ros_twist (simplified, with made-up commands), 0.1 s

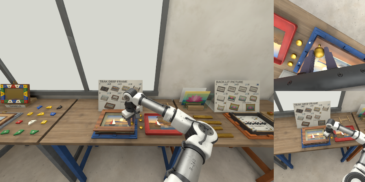R 710 41 108, -1 0 -100, -67 74 1, 26. Base. Camera 261 1 626, 86 1 -51, 1 -100 0

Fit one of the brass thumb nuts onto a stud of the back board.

twist: {linear: {x: 0.000, y: 0.000, z: 0.000}, angular: {x: 0.00, y: 0.00, z: 0.00}}
gripper: {position: 0.021}
cmd_vel: {linear: {x: 0.000, y: 0.000}, angular: {z: 0.00}}
